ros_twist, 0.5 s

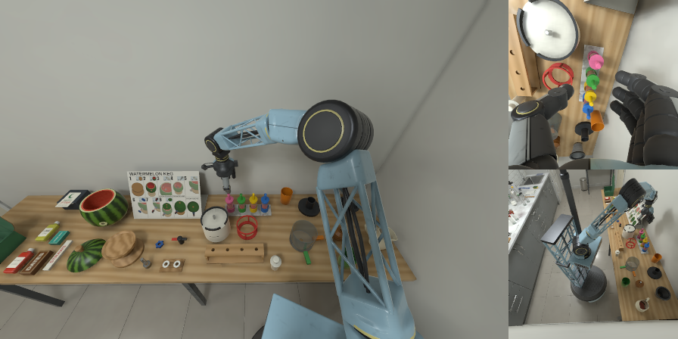R 550 596 289, 12 1 -99, 88 47 11, 68, tips 0 -46 176, 30 45 178, 0 45 178, -30 45 178. Base. Head 22 41. Camera 18 236 932, 70 28 -66, 37 -93 0

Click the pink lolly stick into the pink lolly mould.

twist: {linear: {x: -0.033, y: -0.038, z: 0.022}, angular: {x: 0.00, y: 0.00, z: 0.00}}
gripper: {position: 0.111}
thumb: {thumb_x: 0.000, thumb_y: -0.036, thumb_z: 0.000}
index: {index_x: 0.000, index_y: 0.036, index_z: 0.000}
middle: {middle_x: 0.000, middle_y: 0.035, middle_z: 0.000}
ring: {ring_x: 0.000, ring_y: 0.035, ring_z: 0.000}
cmd_vel: {linear: {x: 0.000, y: 0.000}, angular: {z: 0.000}}
head: {pan: 0.00, tilt: 0.00}
